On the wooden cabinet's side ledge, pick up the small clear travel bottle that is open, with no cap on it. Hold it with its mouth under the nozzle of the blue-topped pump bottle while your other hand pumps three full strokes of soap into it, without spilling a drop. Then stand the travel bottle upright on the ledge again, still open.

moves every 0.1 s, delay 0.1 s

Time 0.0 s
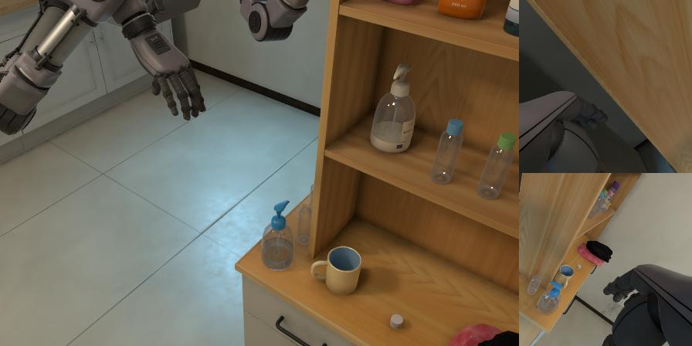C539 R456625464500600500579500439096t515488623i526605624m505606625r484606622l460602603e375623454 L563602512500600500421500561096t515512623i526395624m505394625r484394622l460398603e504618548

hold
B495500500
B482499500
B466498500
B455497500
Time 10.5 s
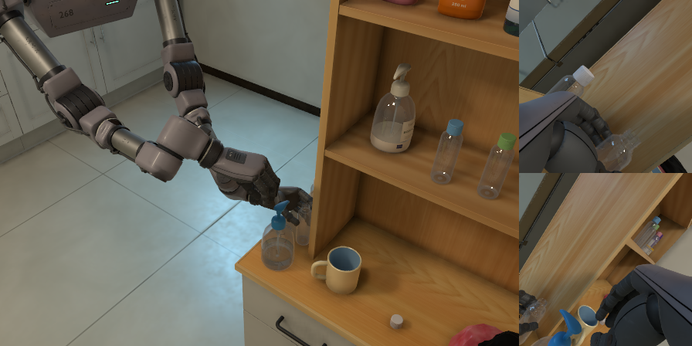C539 R500677452536593495592464487014t515532624i522561626m505561625r488562622l469563609e393652497 L526715473548509413412500452036t515481624i523430625m505430625r487432622l467429610e445661553

Lt501486498i500506499m500504499r500503499
Lt500488498r500504499
L499499499500502499500m500505499r500503499l500501500
L498497498500506498500m500505499
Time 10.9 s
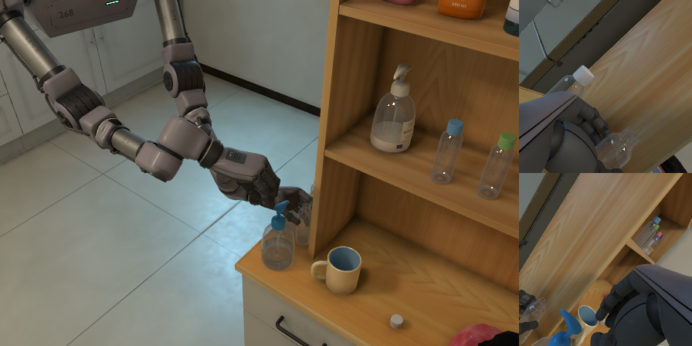C539 R500677452536593495592464487014t515532624i522561626m505561625r488562622l469563609e393652497 L526715473547509412412500452033t515478624i522430625m505431625r487432622l468434610e445661553

L496495498501510498500
L494493501502513497500
L492492504503516497500
L492492505504516498500
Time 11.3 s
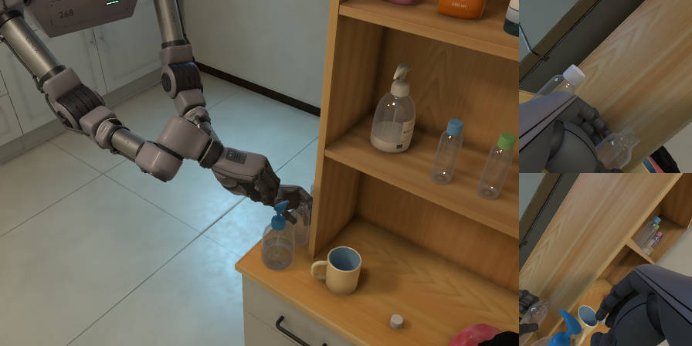C539 R500677452536593495592464487014t515532624i522561626m505561625r488562622l469563609e393652497 L524713472535509407407504465033t515478625i522431625m505431625r487432622l468435610e442666559

L492492505506516498500
L492492504507515499500
L493493503508515500500
L495494500510514500500
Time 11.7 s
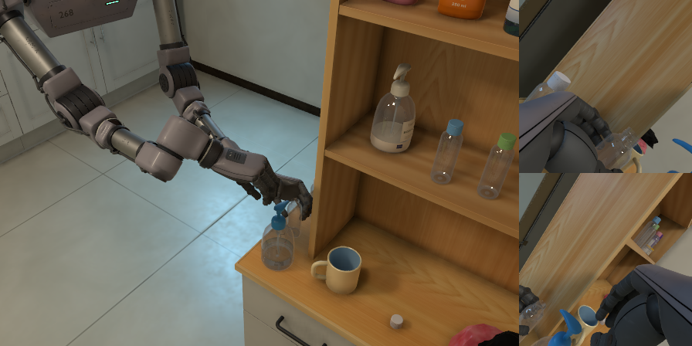C539 R500677452536593495592464487014t515532624i522561626m505561625r488562622l469563609e393652497 L519710473513517402401508489033t515478625i522431625m505431625r487432622l468435610e438671570

L496494498511512501500
L497495496512511502500
L498496493512511503500
L501495491513511503500
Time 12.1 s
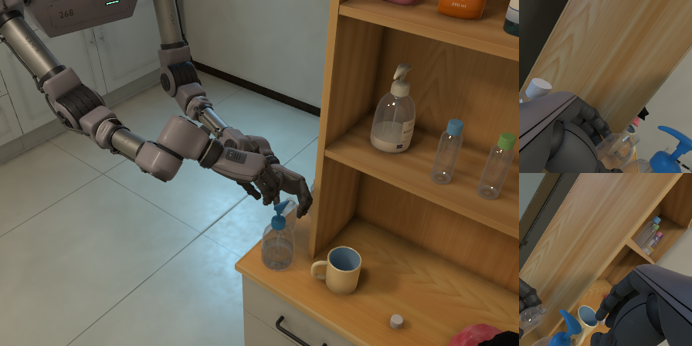C539 R500677452536593495592464487014t515532624i522561626m505561625r488562622l469563609e393652497 L516708473493533406401505509033t515478625i522431625m505431625r487432622l468435610e438672573

L502496491512509502500
L502497493509506502500
L502499496506504502500
L501499498503502501500
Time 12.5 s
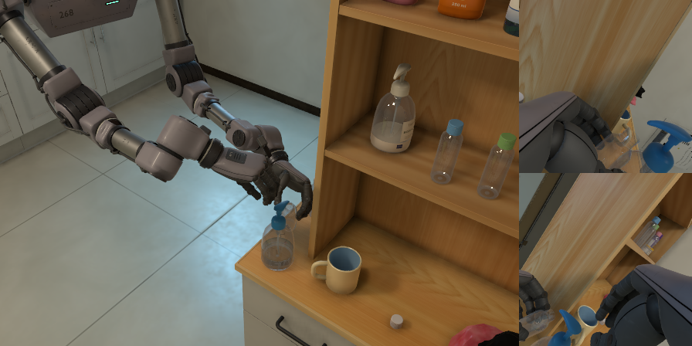C539 R500677452536593495592464487014t515532624i522561626m505561625r488562622l469563609e393652497 L516707470480548414402499522033t515478625i522431625m505431625r487432622l468435610e443671571

hold
hold
hold
R506506505501500500500 L500500499500501498500
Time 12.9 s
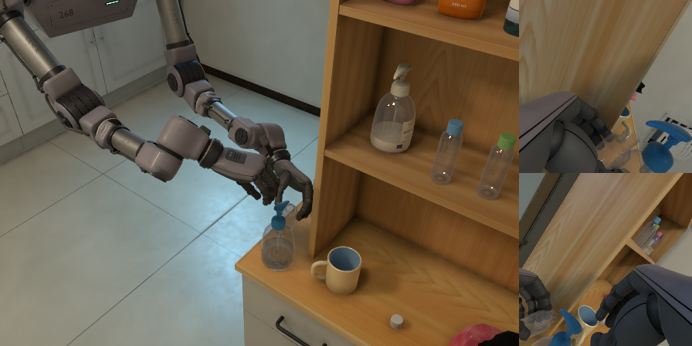C539 R500677452536593495592464487014t515532624i522561626m505561625r488562622l469563609e393652497 L517707469478550416403497524033t515478625i522431625m505431625r487432622l468435610e444670570

R512512510502499500500 L499501498499501497500
R514515511502498500500 L499500498499501497500
R511515509502498499500 L499500498499501498500
R507515505
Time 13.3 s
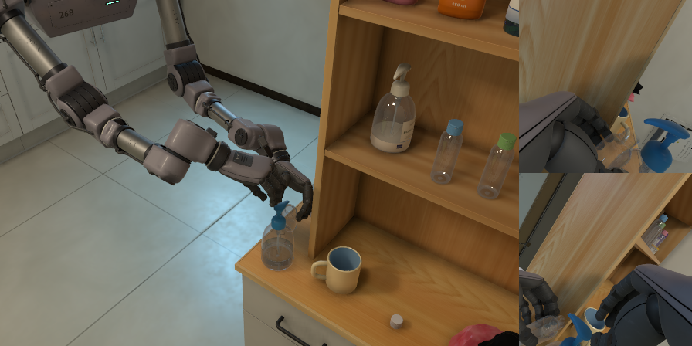C539 R504681456536593498593464487014t515532624i522561626m505561625r488562622l469563609e395650497 L516707469479550416403501525033t515478625i522431625m505431625r487432622l468435610e444670570

R502514502500500500500
R500512501 L500500500t499488498m500505498r500501500
R499510501
R499509500
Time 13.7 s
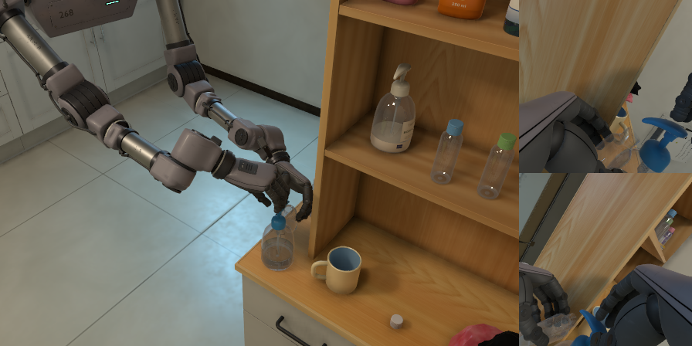C539 R505687457536593499593464488014t515532624i522561626m505561625r488562622l469563609e396649497 L516707468479549416403502526032t515478625i522431625m505431625r487432622l468435610e444670570

R498510500
R497513501
R496515501
R496516501
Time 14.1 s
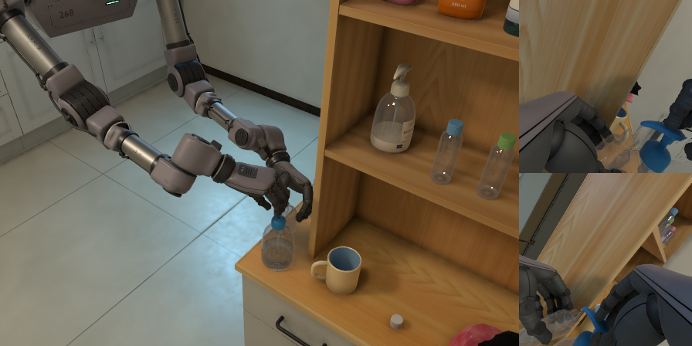C539 R505690457537593498592463488014t515532624i522561626m505562625r488562622l469563609e396650497 L516707468479549416403502526033t514479625i522431625m505431625r487432622l468435610e444670570

R496517501
hold
R496512501i500500499m500499502
Lt501488497r500502500
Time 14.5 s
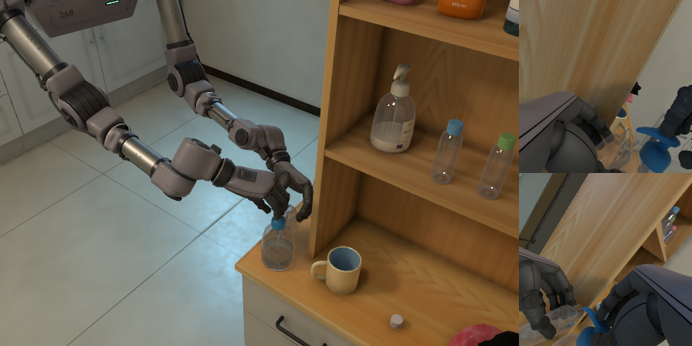C539 R505692457538593498592462488015t515532624i522562626m505562624r488562622l469563609e395650497 L516707468479549416403502526033t514479625i522431625m505431625r487432622l468435610e444670570

hold
hold
Rm500499503
L498501501t501488498r500503499
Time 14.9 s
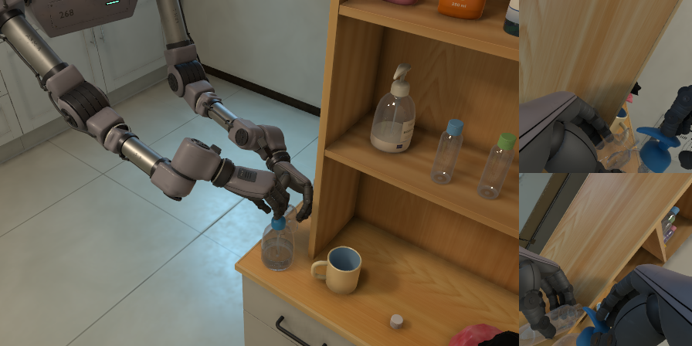C539 R505692457538592498592462488015t515532624i522561625m505562624r488562622l469563609e395650498 L516707468479549416403502526032t515478624i522431625m505431625r487432622l468435610e444670570

hold
hold
hold
hold
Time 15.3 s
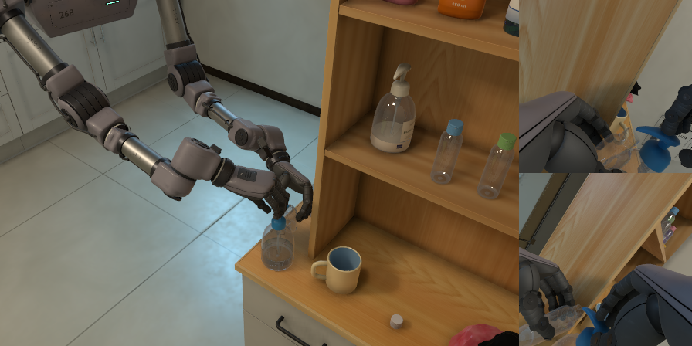C539 R505692457538592498592462488014t515532624i522561625m505562625r488562622l469563609e395650498 L516707468479549416403502526032t515479624i522431625m505431625r487432622l468435610e444670570

Rm500500503
hold
hold
hold
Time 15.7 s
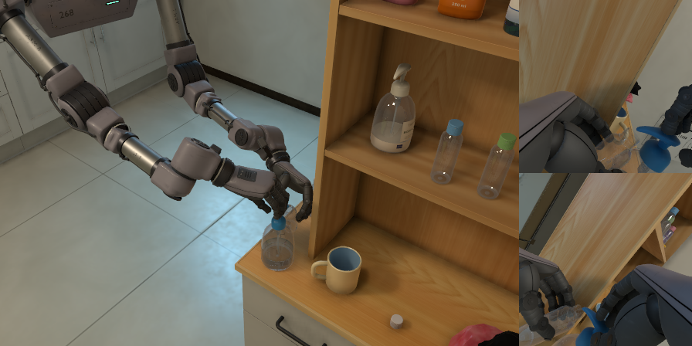C539 R505692457538592498592462488014t515532624i522561625m505561625r488562622l469563609e395650498 L516707468479549416403502526032t515479624i522431625m505431625r487432622l468435610e444670570

hold
hold
hold
hold
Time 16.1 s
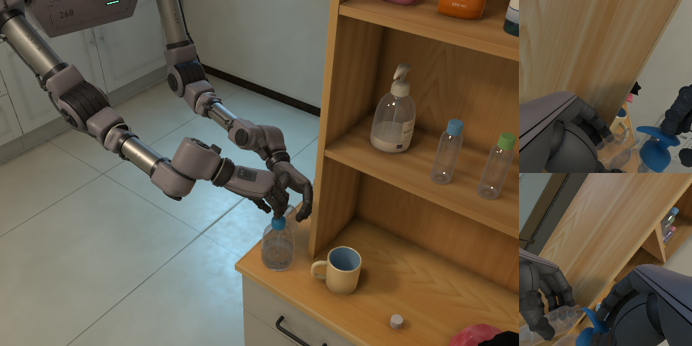C539 R505692457538592498592462488014t515532624i522561625m505561625r488562622l469563609e395650498 L516707468479549416403502526032t515479624i522431625m505431625r487432622l468435610e444670570

Rm500501502
hold
hold
R496510501
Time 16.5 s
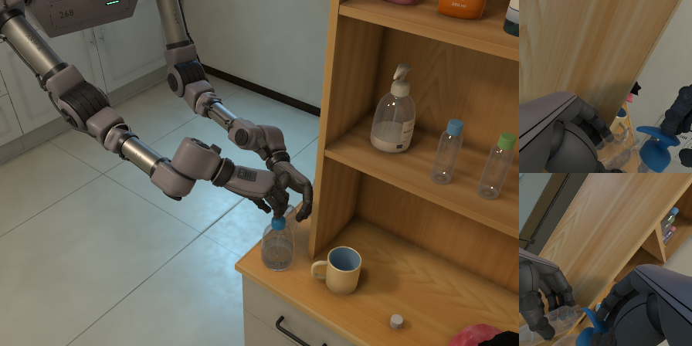C539 R505692457538592498592462488014t515532624i522561625m505562625r488562622l469563609e395650498 L516707468479549416403502526032t515479624i522431625m505431625r487432622l468435610e444670570

R497506501
R498502501
R498500501
R499499500
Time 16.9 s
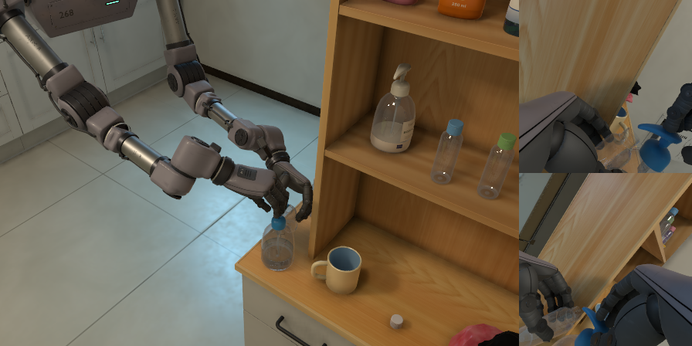C539 R505690457537593498592463488014t515532624i522561625m505562626r488562622l469563609e395650498 L516707468479549416403502526032t515479624i522431625m505431625r487432622l468435610e444670570

R500498500
R500496500m500501501
R500494500
R500495500m500501500
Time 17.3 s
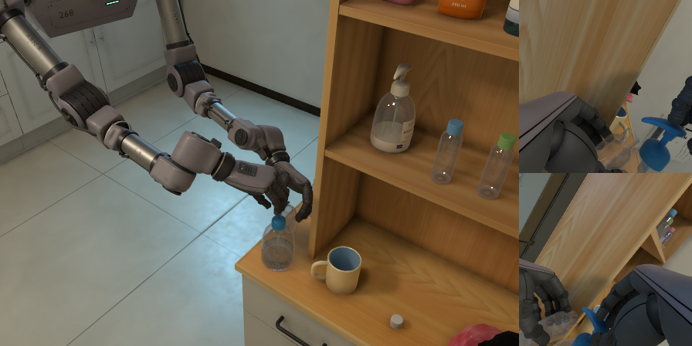C539 R505688457536593498592464488015t515532624i522561625m505562627r488562622l469563609e396650497 L516707468479549416403502526032t515479624i522431625m505431625r487432622l468435610e444670570

R501496499m500500499
hold
R500500500m500500499
hold
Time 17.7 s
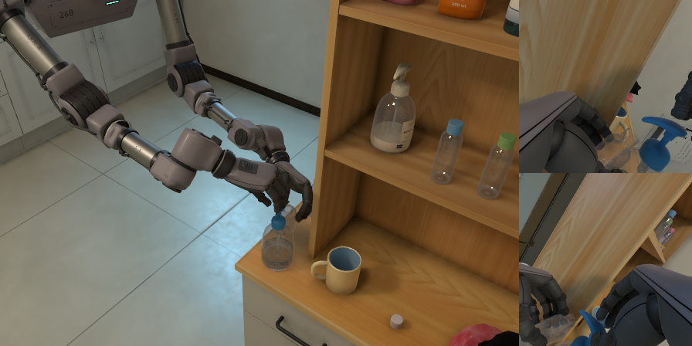C539 R506686457536593499592464488015t515532624i522561625m505562626r488562622l469563609e396649497 L516707469479549416403502526032t515479624i522431625m505431625r487432622l468435610e444670570

hold
hold
R500500501
hold
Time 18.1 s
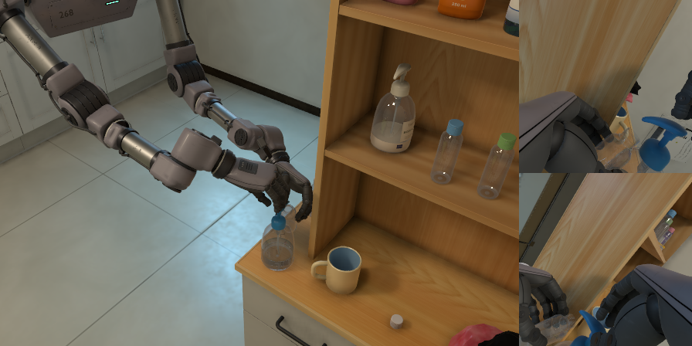C539 R506686457536593499593464488015t515532624i522561625m505562625r488562622l469563609e396649497 L516708469479549416403502526032t515479624i522431625m505431625r487432622l468435610e444670570

hold
R500505500
R500509500
R499510501
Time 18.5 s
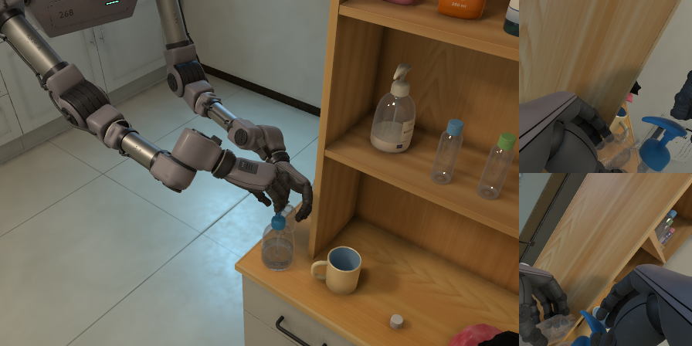C539 R506688457536593499593464488015t515532624i522561625m505562625r488562622l469563609e396649497 L516708468479549416403502526032t515479624i522431625m505431625r487432622l468435610e444670570

R498510501
R497514501
R497515501
R496516501m500499501
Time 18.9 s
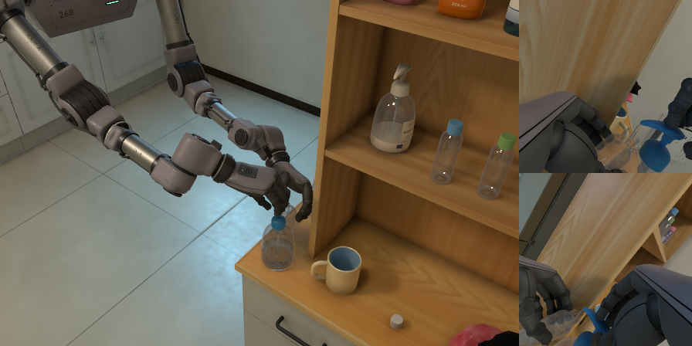C539 R506690457537593498592463488015t515532624i522561625m505563625r488562622l469563609e396650497 L516707468479549416403502526032t515479624i522431625m505431625r487432622l468435610e444670570

R496517502
R496515502
Rm500498502
hold
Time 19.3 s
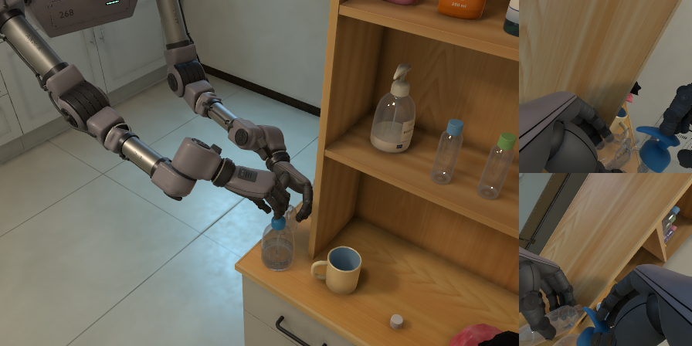C539 R506692457538593498592462488015t515532624i522561625m505563624r488562622l469563609e395650498 L516707468479549416403502526032t515479624i522431625m505431625r487432622l468435610e444670570

hold
Rm500498502
hold
Rm500498502
